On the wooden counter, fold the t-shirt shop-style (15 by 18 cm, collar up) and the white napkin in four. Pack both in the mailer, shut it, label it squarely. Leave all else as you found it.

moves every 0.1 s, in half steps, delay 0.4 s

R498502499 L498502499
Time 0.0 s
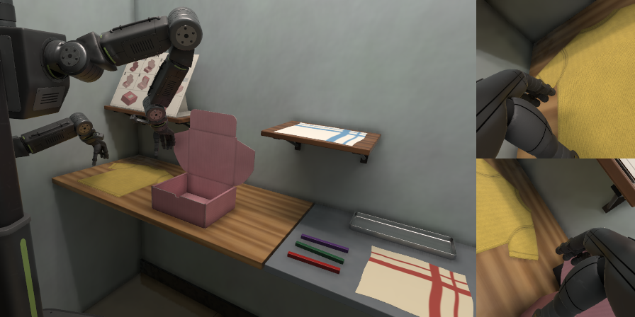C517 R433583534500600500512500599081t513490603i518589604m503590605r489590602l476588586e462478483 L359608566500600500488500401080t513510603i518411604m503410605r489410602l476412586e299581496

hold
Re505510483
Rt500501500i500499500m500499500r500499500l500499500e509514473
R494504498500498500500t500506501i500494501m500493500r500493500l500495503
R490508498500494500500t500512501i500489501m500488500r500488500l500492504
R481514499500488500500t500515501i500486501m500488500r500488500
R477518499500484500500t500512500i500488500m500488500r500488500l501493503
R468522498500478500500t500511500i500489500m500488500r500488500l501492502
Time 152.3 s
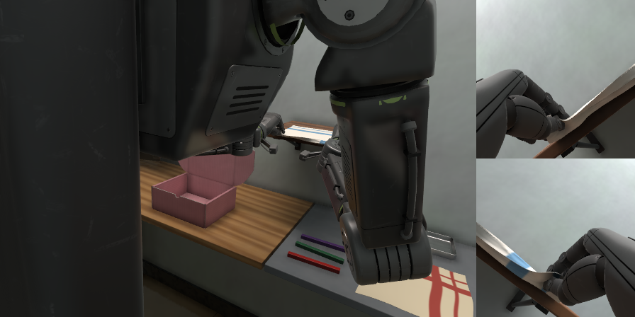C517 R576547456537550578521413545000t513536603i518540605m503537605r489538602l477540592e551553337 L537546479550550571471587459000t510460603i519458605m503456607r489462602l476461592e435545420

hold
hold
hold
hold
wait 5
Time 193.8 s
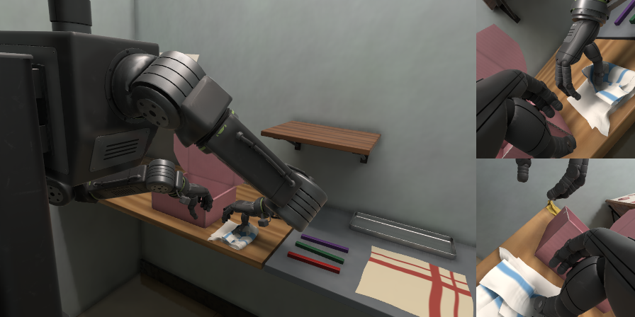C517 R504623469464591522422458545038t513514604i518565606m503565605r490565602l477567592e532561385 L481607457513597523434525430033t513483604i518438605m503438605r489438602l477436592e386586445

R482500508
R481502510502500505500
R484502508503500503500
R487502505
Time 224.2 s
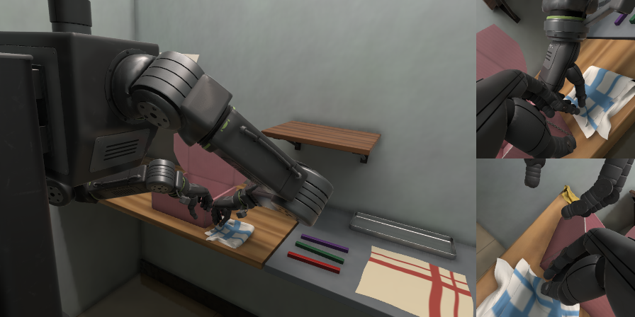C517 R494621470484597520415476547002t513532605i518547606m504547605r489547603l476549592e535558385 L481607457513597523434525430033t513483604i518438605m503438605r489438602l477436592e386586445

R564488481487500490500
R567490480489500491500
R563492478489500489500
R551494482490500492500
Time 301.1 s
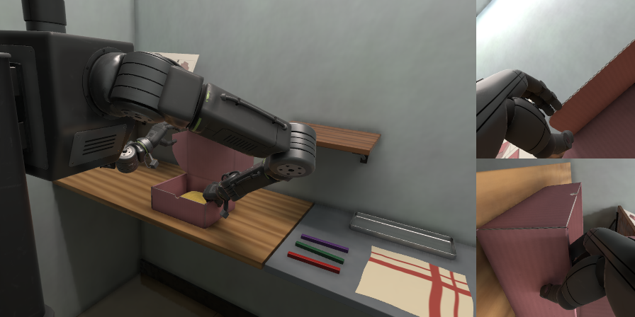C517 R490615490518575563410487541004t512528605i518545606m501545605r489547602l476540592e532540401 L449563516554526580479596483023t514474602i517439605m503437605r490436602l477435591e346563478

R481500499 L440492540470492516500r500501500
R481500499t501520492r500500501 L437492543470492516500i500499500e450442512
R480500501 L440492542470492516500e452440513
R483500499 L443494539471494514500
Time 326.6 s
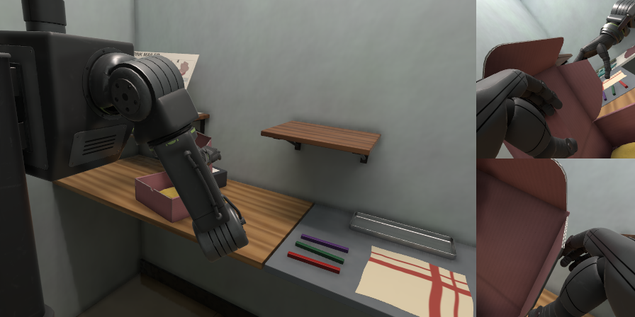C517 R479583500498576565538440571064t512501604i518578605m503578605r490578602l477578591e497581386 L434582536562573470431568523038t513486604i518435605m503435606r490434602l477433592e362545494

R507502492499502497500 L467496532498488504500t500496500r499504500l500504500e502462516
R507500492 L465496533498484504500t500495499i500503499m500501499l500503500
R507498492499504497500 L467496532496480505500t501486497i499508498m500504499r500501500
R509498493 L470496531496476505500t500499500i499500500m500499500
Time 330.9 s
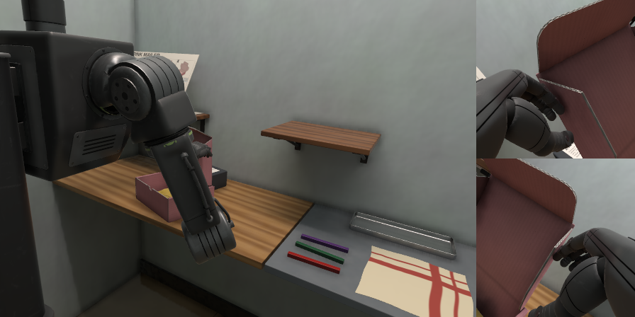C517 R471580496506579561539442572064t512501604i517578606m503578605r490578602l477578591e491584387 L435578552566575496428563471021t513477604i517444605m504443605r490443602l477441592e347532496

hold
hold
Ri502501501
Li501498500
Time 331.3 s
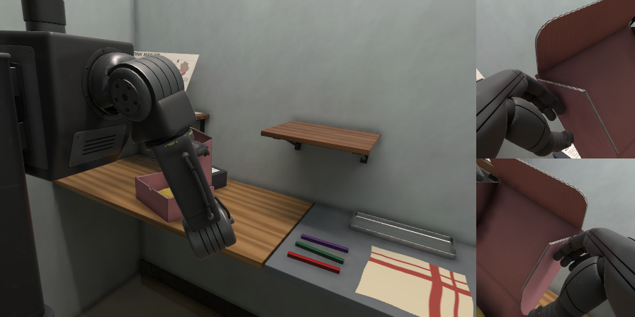C517 R469580498504579561536442573064t512501604i517577605m503578605r490578602l477578591e491583390 L436578551566575496428563471021t513477604i517444605m504443605r490443602l477441592e347532496

hold
hold
R494506493 L497504492i501498501
R490510487500498500500 L490506487
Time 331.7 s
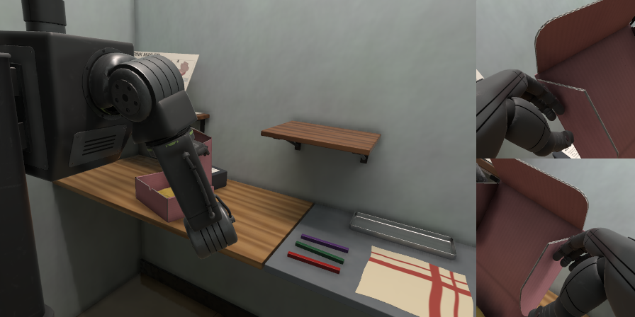C517 R469580499503579561536442573063t512501604i518577605m503578605r490578602l477578591e492583390 L436578551566575496428563471021t513477604i517444605m504443605r490443602l477441592e347532496

R482516480500496500500 L482510480498502499500
R476522475499494502500 L474514474
R470530468501494503500i500501500 L469520470i500499500
R467536465501492503500 L463526468500502500500
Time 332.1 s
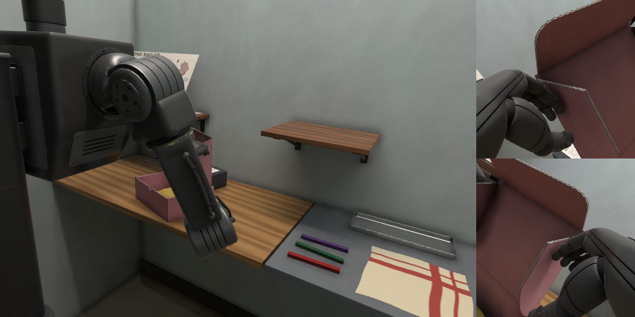C517 R469580499504579561536442573064t512501604i518577606m503578605r490578602l477578591e492583390 L436578551566575496428563471021t513477604i518444605m504443605r490443602l477441592e347532496

R465544464501492503500i500500499 L462532465500504500500
R467548465501492503500 L462536465i499500500
R471552466501492503500e493502460 L464540466497504501500i499501500
R472556467500492504500 L466542467
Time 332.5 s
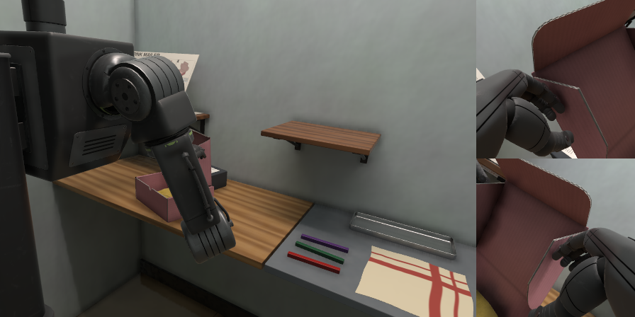C517 R466583495502579561535442574064t512501604i518578606m503578605r490578602l477578591e491584387 L432580548567574495428563471022t513477604i518442606m504443605r490443602l477441592e343533494

R475558470500492504500 L470546468
R478562474500492504500i499500501 L471548471498502499500
R481562477501492503500 L474552474498502499500
R485564479501492503500 L477554478498504499500
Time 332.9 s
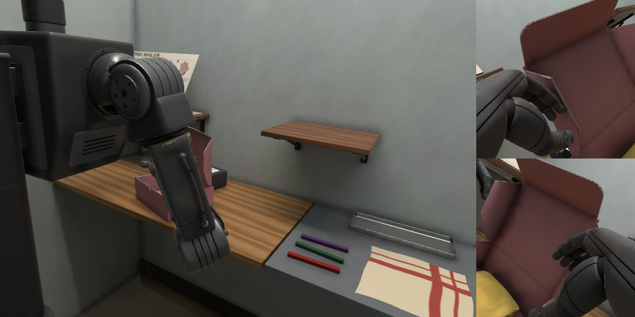C517 R461589490498579562533442575064t512501604i518578605m503578605r490578602l477578591e488585380 L427585543567574493427563472022t513478604i517442606m504443605r490443602l477441592e338535492

R488560482501492503500 L480552481
R491558485 L483550482
R494548489499494502500 L488542487498502499500
R496540494499496502500e498500495 L491534490
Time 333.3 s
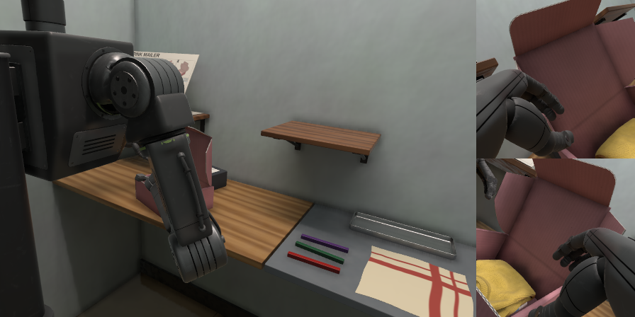C517 R457598486494578562531443576064t512501604i518578605m503578605r490578602l477578591e487585374 L422592539567574492427562472022t513478604i517443606m504443605r490443602l477441592e335538489

R498528495 L494526493
R500522496499498502500 L496520494
R499514497
L499506497
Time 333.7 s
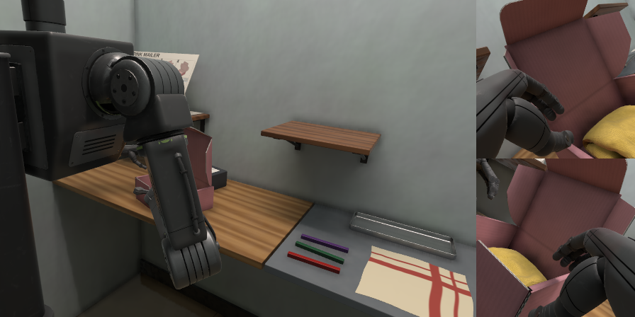C517 R455607484491578562529443577064t512501604i517578606m503578605r490578602l477578591e484586371 L419599536567574490427563473022t513478604i517443606m504443605r490443602l477441592e336542488

R501504498
R501502498
hold
hold
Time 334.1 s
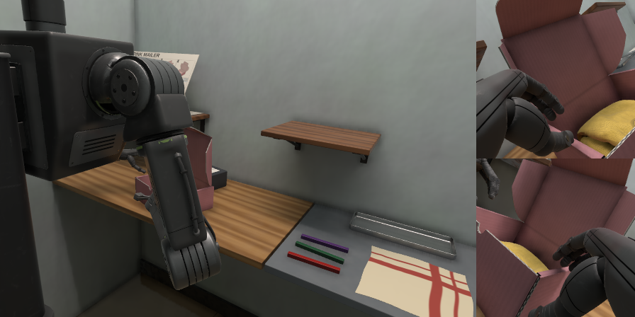C517 R455611484489578561528443577064t512501604i517578606m503578605r490578602l477578591e484586370 L418603535567574489427563473022t513478604i517443606m504443605r490443602l477441592e337544488

R511490494t500503500i500499500m500497500r500497500l500497501 L497492507t500498500i500504500m500502500r500503500l500503500
R523480490502500501500t500508500i500493500m500491500r500492500l500491501 L493480517500498500500t500496500i500506500m500504500r500505500l500505500
R539464488t500512500i500490500m500488500r500488500l500488501 L492466529503494499500t500496500m500504500r500505500l500505500
R551452486t500512500i500490500m500488500r500488500l500489500 L492458536503492497500t500496500m500504500l500504500
R559444487503498499500t500511500i500490500m500488500r500488500l500490499 L497452540504490495500t500494498i500505498m500501499r500502500e496476509
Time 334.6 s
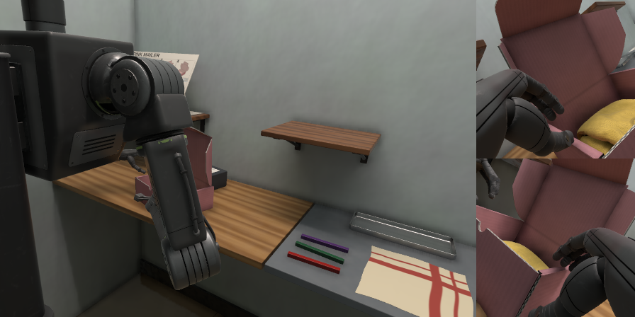C517 R455611484489578561528443578064t512501604i517578606m503578605r490578602l477578591e484586370 L418603535567574489427563473022t513477604i517443606m504443605r490443602l477441592e337544488

R562438491t500510500i500488500m500488500r500488500l500489500 L503448540504490495500t500499500i500501500m500501500
R567434495504498500500t500510500i500487500m500495500r500495500l500495500 L510450539504488495500t500494498i500504499m500501500
R569432500504498500500t500503500i500493500m500495500r500495500l500496500 L517448537503486493500t501486495i500507497m500504499
R572430508504498500500t500504500i500495499m500497500r500497500 L522450535503484493500t500502501i500498500m500501500
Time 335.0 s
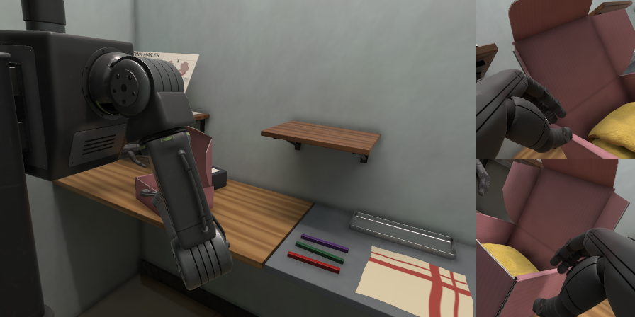C517 R461606482489578562528443577039t513514605i517567606m503564605r490564602l477564592e489584369 L417598540568573492428563472012t513473604i517449606m504448605r490448602l477447592e337542488

R573428517504498500500t500503499i500496499m500499500r500497500e579450517 L528452533504484491500m500500501
R569432526504496500500t501512497i500492498m500497499 L530456532506484492500
R563436537504496500500t500502500i500499500m500499500 L535462531505486493500
R550444553504496500500t501509498i500497499m500497499 L542468530505486493500
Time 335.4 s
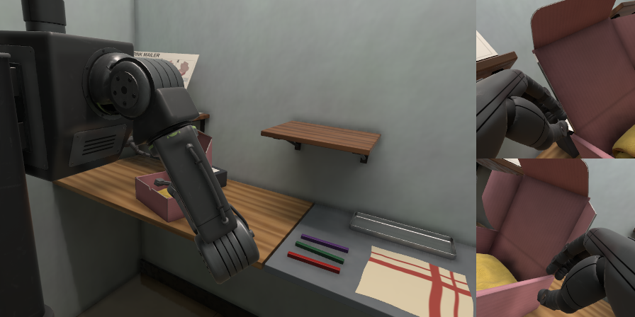C517 R471595482488577563527442577019t513523605i517555606m503555605r490555602l477556592e501579368 L419590546570571498432566468000t513464601i517455603m504450604r490449602l477448592e337538490

R537452569504498500500t499496501i500504501m500500501 L550474525505488493500
R523458585 L560478522504488495500
R514462592503498499500 L566482518504490495500
R509470584503498499500 L562486512
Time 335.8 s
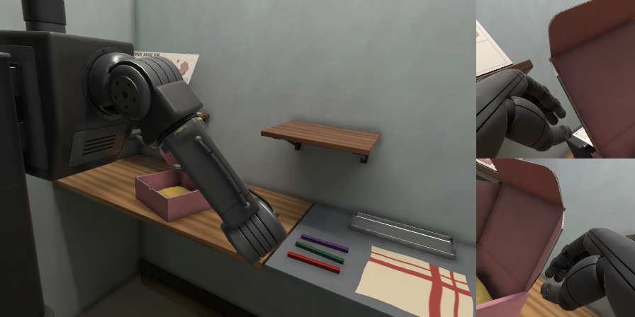C517 R481585486487576564526440576009t513529604i517549605m503553605r490553602l477555592e512571371 L424583552573568505437569465010t513472604i517449605m504449605r490449602l477448592e338538491

R504476569m500500499 L552490506503494497500
R495486543 L536494497
R488494523e495500528 L522496489
R484500508e493504517 L512498487
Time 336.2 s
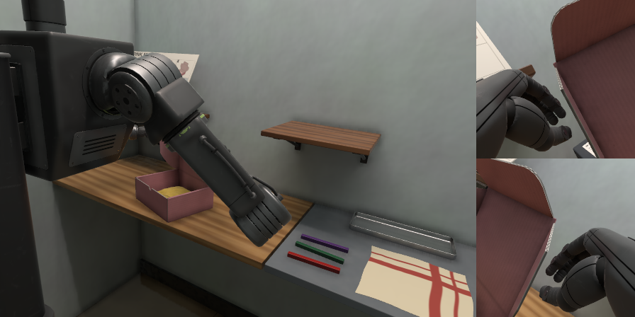C517 R485578499487575565525439575013t512527604i517552605m503553606r490553602l477555592e516569382 L433580556574566510441572462010t513472604i517449605m504449605r490449602l477448592e343539492

R483500504e494504510 L507500488
R483500504e492506510 L506500492
R485500505e491506511 L506500492
R484502507i501501500e491506511 L506502490i501500501
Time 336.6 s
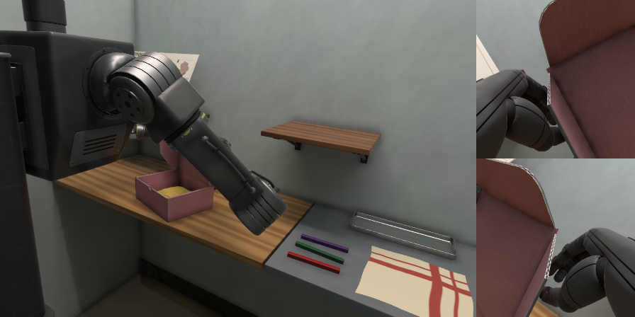C517 R485576507486574566524438575014t512526604i517553605m503552605r490553602l477555592e515568391 L439578556574566513443573462010t513472604i517449605m504449605r490449602l477448592e346540493

R486502507e491504511 L506502490i501499501
R489502506i501503501e492504510
R491502507i501505501e494502510 L507502492
Ri501506502e494502508 Li501497501
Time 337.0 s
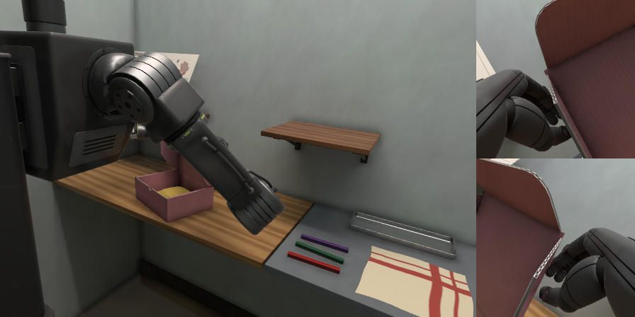C517 R483576507487574566524438575013t512526604i517550605m503552605r490553602l477555592e514568393 L440578555574566513443573462009t513472604i517450605m504449605r490449602l477448592e346541493

Ri501507502
Li501496501
Ri502508502
Ri502509503 Li502496501
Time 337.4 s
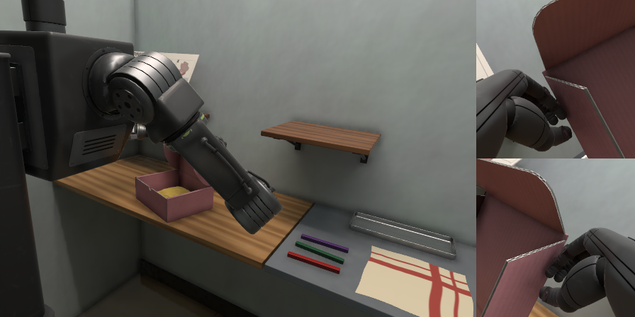C517 R482576508487574566524438575012t512526604i517549604m503552605r490553602l477555592e513569394 L440578554574565513443573462009t513472604i517451605m504449605r490449602l477448592e346541492

Ri502510503 Li502496501
Li502495501
Ri501510502
R496502500
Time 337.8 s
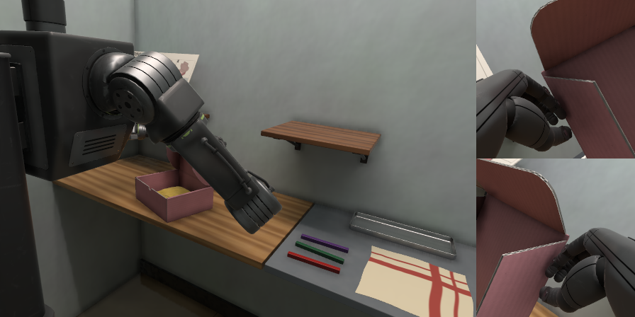C517 R482576509487574566524438575012t512526604i517549604m503552605r490553602l477555592e513569394 L440578554574565513443573462009t513472604i517451605m504449605r490449602l477448592e346541492

hold
L502502494
Li500496502
hold
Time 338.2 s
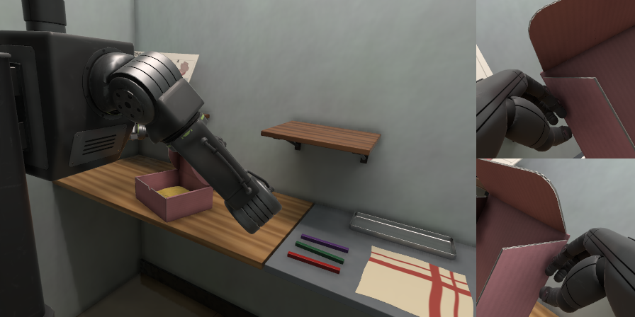C517 R481576509487574566524438575014t512526604i518552605m503552605r490553602l477555592e513569395 L440578554574565513443573462010t513472604i518450605m504449605r490449602l477448592e346541492

Ri501505501
Ri501504500 Li500499500
Ri501503500
Ri501502500
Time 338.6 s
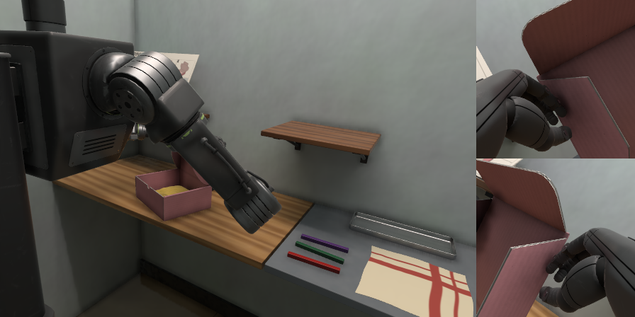C517 R481576509487574566524438575015t512526604i518555606m503552605r490553602l477555592e513569395 L440578554574565513443573462011t513472604i518448606m504449605r490449602l477448592e346541492

Ri501501501 Li501500500
hold
Ri500501500
Ri500501500
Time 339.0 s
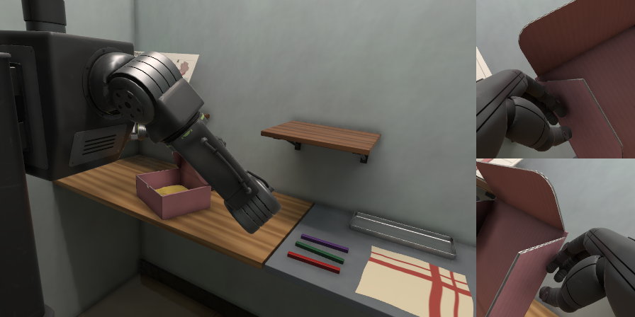C517 R481576509487574566524438575015t512526604i518556606m503552605r490553602l477555592e513569395 L441578554575565513443573462011t513472604i518448606m504449605r490449602l477448592e346541492

Li500500499
hold
Li499500500
hold
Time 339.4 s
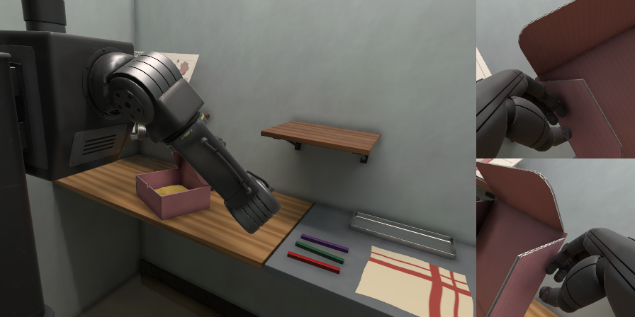C517 R481576509487574566524438575014t512526604i518553605m503552605r490553602l477555592e513569395 L441578554575565513443573462011t513472604i518449606m504449605r490449602l477448592e346541492

R499502497502500496500t500495500i500508501m500505500r500505500l500505500 L497502501504502500500t500505500i500494500m500495500r500495500l500495500
R503502493502498490500t500489500i500516500m500511500r500510500l500511500 L488500508511504500500t500510500i500487500m500490500r500491500l500491500
R506502485503496482500t500488500i500519499m500512500r500510500l500512500 L478500517519506501500t500514500i500480499m500486500r500489500l500489500
R511500479503494471500i500517499r500508500 L467498523529508503500i500481499r500490500l500489500
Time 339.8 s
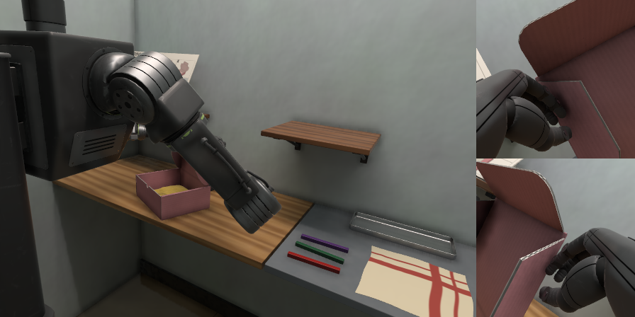C517 R481576509487574566524438575014t512526604i518553605m503552605r490553602l477555592e513569395 L441578554575565513443573462010t513472604i517450605m504449605r490449602l477448592e346541492

R510500471504492463500 L461498527538512503500i500486499r500493500
R510500470504490454500 L458500528544514503500
R507502466505490450500i500495500 L459502526549516503500i501500501
R504504465504490448500i500492500 L460502518550516503500i501507502
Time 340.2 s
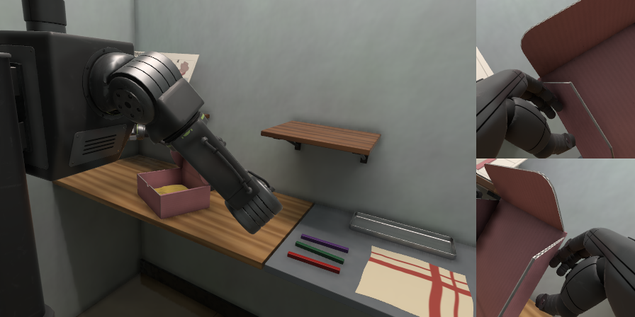C517 R482576508490574566520436574037t512516604i517568605m503564605r490563602l477566592e513569394 L439578556575565515442575467034t513483605i517435604m504438606r490439602l477437592e346541493

R497506460504490448500i500492500e521484476 L459504509553516502500i500508501
R490506455505490446500e520484473 L460504499553516502500
R486508449507488447500 L457506493553516502500i500503500
R483508446507488447500 L458508487552516504500
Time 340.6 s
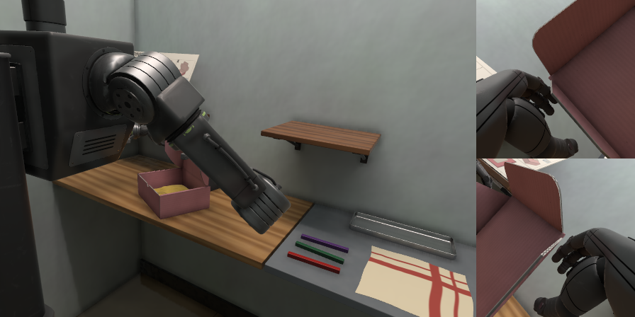C517 R484576504504573568500432573043t512513604i518572605m503566605r490566602l477568592e516567391 L433578561575561524439579490044t513487605i518427604m504434606r490434602l477432592e348542493

R483510446506488448500 L457508483552516504500
R482512449504490448500 L461508480553516502500
R484512455505490446500 L463508479553516502500
R485512462505490446500 L470510479553516502500
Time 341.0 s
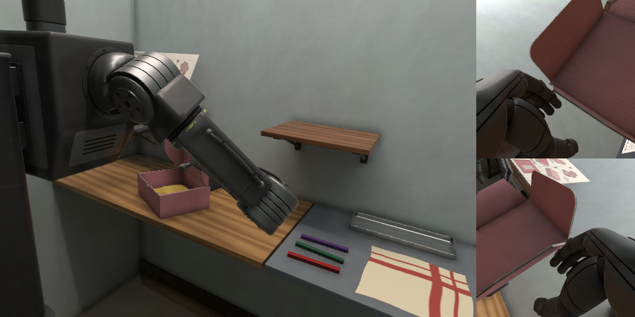C517 R483576497521568570477433571040t512513604i518566605m503566605r490566602l477568592e519565386 L426578561577554534438577517040t513487605i518434605m504434606r490434602l477432592e349543492

R486512471505488446500 L476508479553516502500
R486510481504488448500 L484508481552516504500
R487510490504488448500 L493508480552516504500
R484510498506490448500e505496515 L499506480550516503500
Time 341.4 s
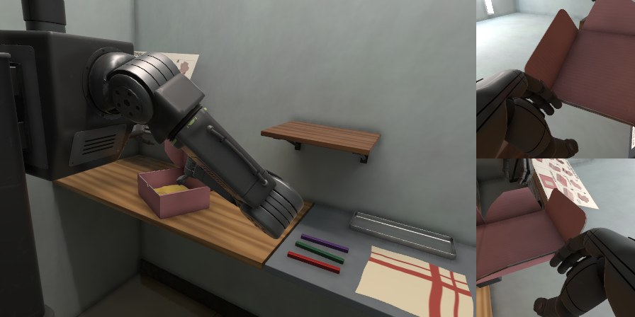C517 R481578490535558574455441567040t512513604i518566605m503566605r490566602l477568592e521563381 L421579559579544542440567543040t513487605i518435605m504434606r490434602l477432592e347544491

R480512501507490447500 L505506478551516502500
R477512504507490447500 L507506477553516502500
R474512505505488446500 L510506476553518502500
R474510506504488448500 L512506477552518504500
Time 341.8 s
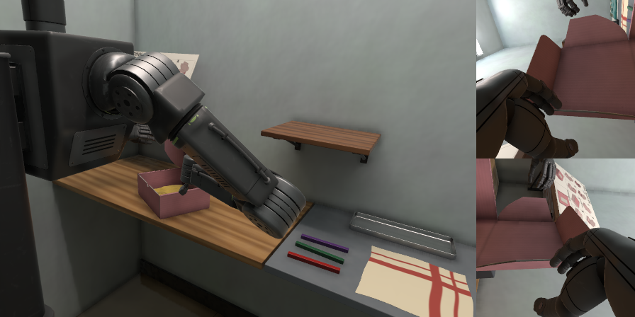C517 R479579487545545577436455563040t512513604i518566605m503566605r490566602l477568592e522563380 L418580556582533546443551565040t513487605i518435605m504434606r490434602l477432592e346545491

R474510506504490448500 L513506479550516503500
R475510507504490452500 L514506482546514504500
R478508506504492458500 L511504483542512502500
R485506505503492467500 L508504486533510503500
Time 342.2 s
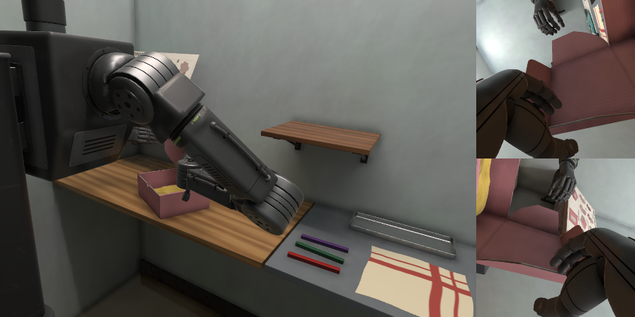C517 R476580488551528581423474558040t512513604i518566605m503566605r490566602l477568592e521563383 L420580553586521546449530581040t513487605i518435605m504434606r490434602l477432592e346545491

R490506503503494477500 L506502490523508501500
hold
R496502498500498494500 L502500496506502500500
hold
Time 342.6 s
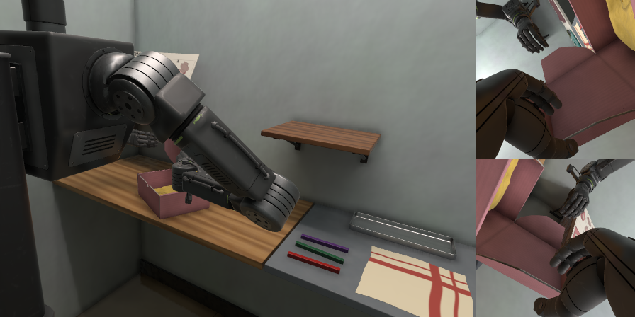C517 R472580490552513584416493553040t512513604i518566605m503566605r490566602l477568592e520563387 L422581550589512544456507589040t513487605i518435605m504434606r490434602l477432592e347545491

hold
hold
hold
R506500507t500504500i500496500m500496500r500495500l500496500 L510500506t500496500i500505500m500505500r500505500l500503500
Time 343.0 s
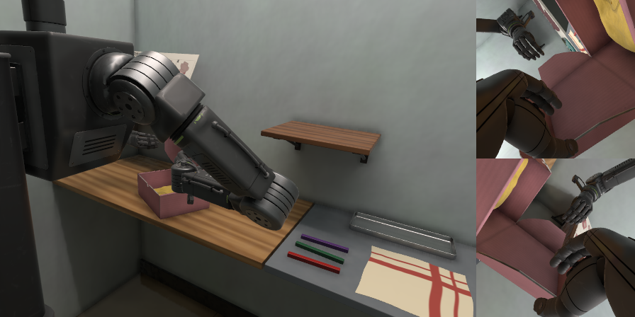C517 R472581490551509585414500552040t512513604i518566605m503566605r490566602l477568592e520563388 L422581550590509542458500591040t513487605i518435605m504434606r490434602l477432592e347545491

R511498515t500505500l500495500 L522498515t500495500l500504500
R518498525i500496500m500496500r500495500l500495500 L536496523t500495500i500505500m500506500r500505500
R522498531t500504500i500496500m500496500r500496500l500495500 L543496526t500496500i500504500m500504500r500504500l500504500
R521498532t500503500m500496500 L546496525500498500500t499500500i500501500m500501500l500505500
R518498531t500503500i500497500e504490523 L544498520t500492498i500505499m500503499
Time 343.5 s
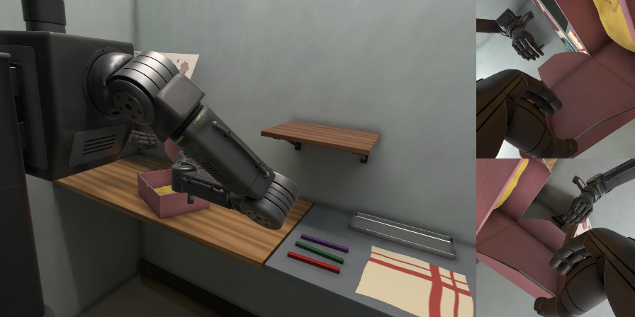C517 R472580490551509585414500551036t512515604i518564605m503564605r490563602l477566592e521563388 L423581550590509542458500591036t513485605i518437605m504437606r490436602l477434592e347545491

R513498531t501506499m500499500 L541498517t500498500i500501500m500501500l500501500
R511498531t500501500i500500501 L539500511t501494499i500503499m500502499l500501500
R506500526t500504499i500499500m500499500 L531500508t501487497i500507499m500504499
R505500519t501514496i500493498m500496499 L524500505500498500500t500501500i500499500m500499500
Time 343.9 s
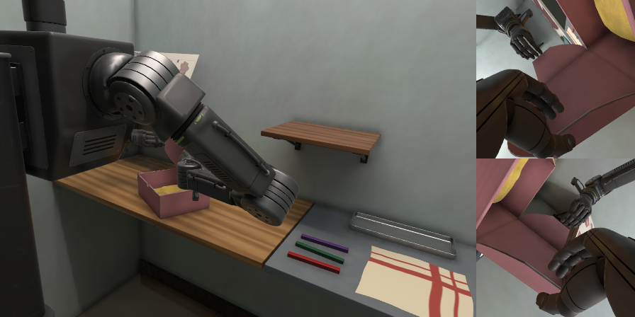C517 R475580495551509585414500551027t512519604i517559605m503559605r490559602l476560592e521562390 L429580554590509542458500591028t512482605i518441605m504441606r490441602l477439592e356545493

R502502512t500502500i500498500m500499500 L514500502m500498501
Rt500495502i500502501m500501501 Lt499508502m500498501
Rm500502501
hold
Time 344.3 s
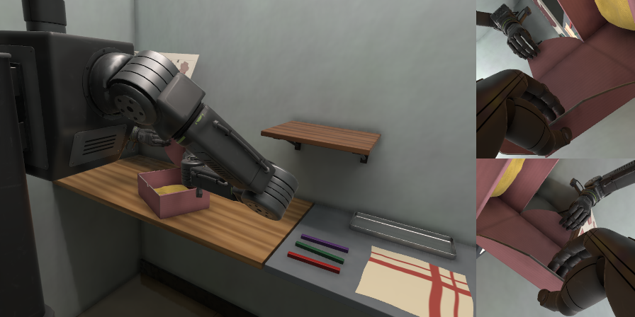C517 R477580500551509585414500552021t513524604i517558605m503557605r490558602l476560592e521561394 L435580557590509543457500590012t513471603i518447604m504445604r490441602l477440592e366545494

Rt500498500
hold
Rt500504500i500497500m500497500r500497500l500497500 Lt500496500i500501500m500503500r500503500l500503500
Rt500505500i500495500m500495500r500494500l500495500 Lt500494500i500504500m500505500r500506500l500505500
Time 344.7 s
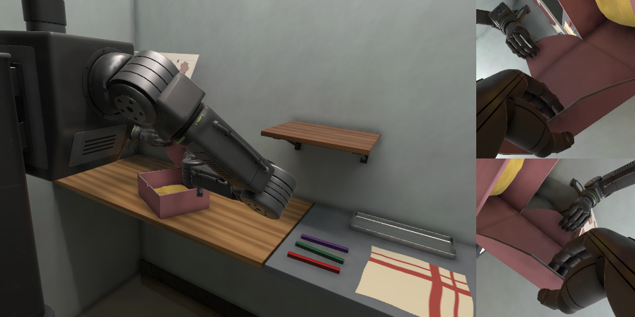C517 R477580501551509585414500551023t513522605i517558605m503557605r490558602l476560592e521561395 L436580557590509543457500590024t512479604i518443605m504442605r490441602l477441592e368545495

Rt500505500i500495500m500495500l501495500 Lm500505500l500505500
Rt500505500i500494500m500495500r500494500l501494500 Lt500495500i500504500m500506500r500506500l500506500
Rt500505500i500494500m500495500r500494500l500495500 Lt500496500i500504500m500506500r500506500l500506500
Rt500505500i500494500m500495500r500494500l500495500 Lt500496500i500504500m500506500r500506500l500506500
Rt500505500i500494500m500494500r500494500l500495500 Lt500495500i500504500m500506500r500506500l500506500
Rt500505500i500494500m500494500r500494500l500495500 Lt500495500i500504500m500506500r500506500l500506500
